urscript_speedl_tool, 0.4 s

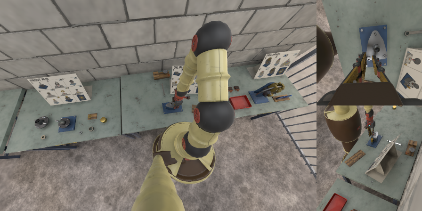R 163 921 371, 1 100 0, -10 0 100, 20. Base. Camera 1024, 0 93 38, 100 0 0

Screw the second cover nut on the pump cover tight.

speedl(in_tool([-0.004, 0.007, 0.000, 0.01, 0.02, -1.65]), a=5)
rq_move(242)
set_base([0.000, 0.000, 0.000])
